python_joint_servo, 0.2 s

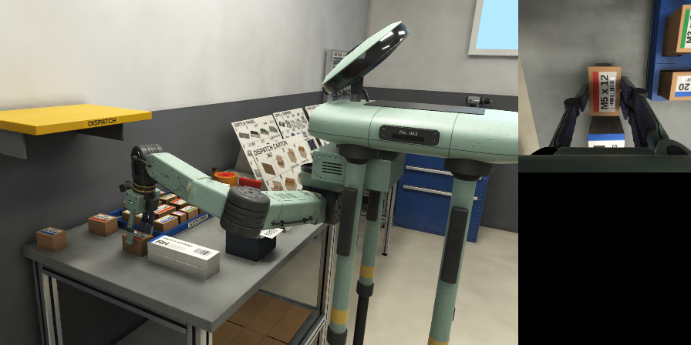R joints -87 100 79 102 81 87 -15, 679 278 51, 21 0 -98, -3 -100 0, 47. Torso joints 593. Base. Camera -152 1085 553, 46 -85 -26, -87 -49 4
arm.servo_j([-1.521, 1.753, 1.382, 1.785, 1.407, 1.511, -0.265])
arm.gripper.move(0.047)
torso.move(0.593)
base.move(0.000, 0.000, 0.000)

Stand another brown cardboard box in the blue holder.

arm.servo_j([-1.518, 1.770, 1.363, 1.773, 1.388, 1.528, -0.262])
arm.gripper.move(0.039)
